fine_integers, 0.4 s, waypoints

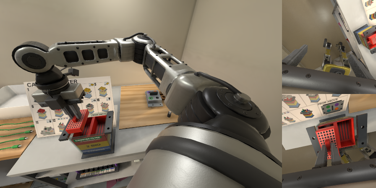R 421 -111 230, 0 0 -100, -70 -71 0, 11. L 362 178 417, 0 0 -100, 0 -100 0, 110. Base. Head -54 38. Camera 91 -70 506, 46 -64 -61, -81 -59 0
42085,-11085,23015,29036,-11921,-4,1081,36204,17846,41736,31391,8,1,11000,0,0,0,-9434,6616

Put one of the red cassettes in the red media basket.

42150,-11170,20910,29027,-11931,-4,3,36203,17846,41736,31390,9,1,11000,3,-2,-4,-9423,6616
